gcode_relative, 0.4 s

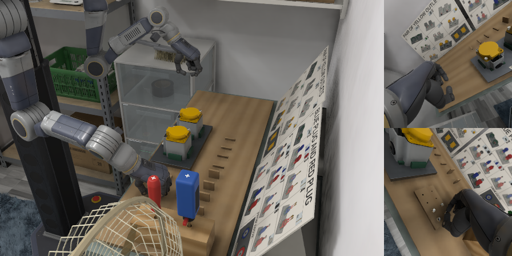R 470 -219 25, 1 0 -100, 87 50 0, 0, tips 18 34 107, 19 53 108, 6 43 72, -10 41 64, -21 39 58. L 400 260 163, 0 0 -100, -100 0 0, 6, tips 18 -32 107, 18 -62 108, 6 -44 74, -10 -40 66, -22 -39 59. Base. Camera 817 -887 743, -28 78 -55, 95 33 -1

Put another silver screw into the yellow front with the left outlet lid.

T1 G91 G1 X-0.3 Y0.0 Z8.1
